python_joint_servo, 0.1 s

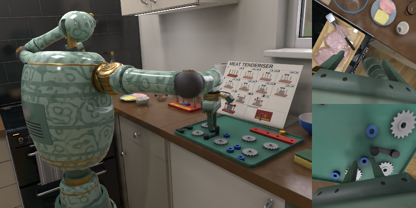R joints 119 90 -119 108 -123 100 -111, 377 -492 29, -1 0 -100, -99 -15 1, 38. L joints 164 77 -113 131 160 -128 99, 336 330 284, 29 0 -96, 0 -100 0, 110. Torso joints 319. Base. Camera -594 -989 446, 74 61 -27, 62 -78 -6
right.servo_j([2.079, 1.569, -2.074, 1.886, -2.150, 1.748, -1.943])
right.gripper.move(0.038)
left.servo_j([2.856, 1.349, -1.971, 2.282, 2.786, -2.229, 1.736])
left.gripper.move(0.110)
torso.move(0.319)
base.move(0.000, 0.000, 0.000)

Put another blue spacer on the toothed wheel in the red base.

right.servo_j([2.060, 1.565, -2.083, 1.882, -2.140, 1.708, -1.926])
